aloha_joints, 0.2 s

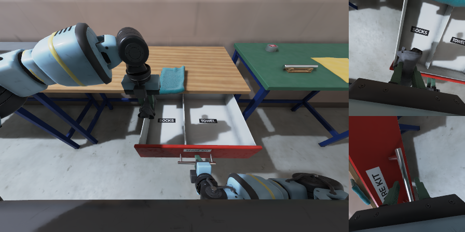R joints 65 34 -93 133 -14 -99 0, 367 -104 714, 73 1 -69, -69 0 -73, 40. L joints 124 27 -87 96 93 -94 68, 519 103 927, 0 0 -100, -1 -100 0, 23. Torso joints 360. Base. Head 0 52. Camera 206 0 1255, 62 0 -78, 0 -100 0
[2.161, 0.478, -1.521, 1.678, 1.631, -1.638, 1.191, 0.21, 1.129, 0.595, -1.621, 2.321, -0.243, -1.720, 0.006, 0.36, 0.360, 0.000, 0.000, 0.000, -0.001, 0.901]

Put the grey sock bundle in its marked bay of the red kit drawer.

[2.145, 0.338, -1.557, 1.485, 1.602, -1.593, 1.136, 0.12, 1.155, 0.589, -1.522, 2.363, -0.003, -1.764, -0.039, 0.36, 0.359, 0.000, 0.000, -0.001, -0.002, 0.901]
